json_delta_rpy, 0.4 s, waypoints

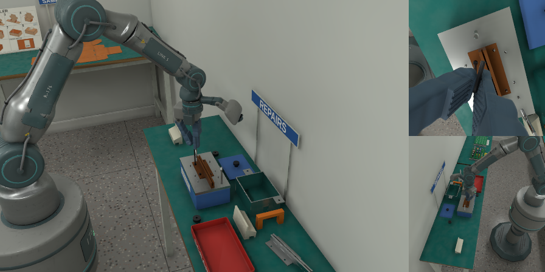R 523 216 168, 1 0 -100, 89 -45 1, 3. Base. Camera 438 -901 898, 9 84 -53, 99 -13 -3

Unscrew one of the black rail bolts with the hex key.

{"arm": {"position": {"x": 0.9, "y": 0.6, "z": -1.3}, "rotation": {"roll": -0.1, "pitch": 0.1, "yaw": -0.6}, "grip": 0.00}}
